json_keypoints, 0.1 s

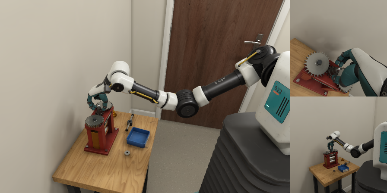R 655 -330 215, 0 0 -100, 93 -36 0, 32, tips 15 23 125, 23 71 126, 6 71 126, -10 40 66, -21 39 60. Base. Camera 580 413 789, -15 -81 -57, -99 16 4
{"arm": {"points": [654.9, -329.8, 335.2, 630.2, -320.3, 215.2, 679.1, -339.1, 215.1], "thumb": [15.2, 23.4, 124.8], "index": [23.4, 70.8, 125.8], "middle": [6.4, 70.7, 125.6], "ring": [-9.6, 40.3, 66.4], "little": [-21.2, 39.1, 59.8]}, "base": [0.0, 0.0, 0.000]}

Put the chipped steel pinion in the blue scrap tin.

{"arm": {"points": [654.9, -329.5, 325.3, 635.5, -322.2, 205.4, 673.3, -336.3, 205.2], "thumb": [15.3, 30.4, 124.8], "index": [23.4, 64.8, 125.8], "middle": [6.4, 64.7, 125.6], "ring": [-9.6, 40.3, 66.5], "little": [-20.7, 39.2, 60.0]}, "base": [0.0, -0.1, 0.000]}
